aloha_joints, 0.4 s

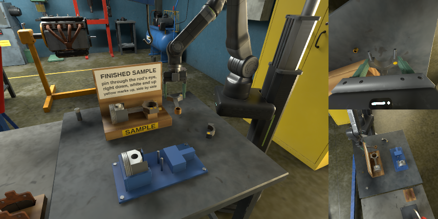R joints -30 30 102 25 45 -90, 408 213 63, -7 31 -95, -98 -21 0, 80. Torso joints 418. Base. Camera 350 1003 465, 12 -85 -52, -99 -14 1
[-0.527, 0.523, 1.785, 0.442, 0.781, -1.563, 0.72, 0.418, 0.000, 0.000, 0.000]

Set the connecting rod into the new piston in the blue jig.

[-0.783, 0.473, 1.813, 0.362, 0.628, -0.964, 0.61, 0.418, 0.000, 0.000, 0.000]
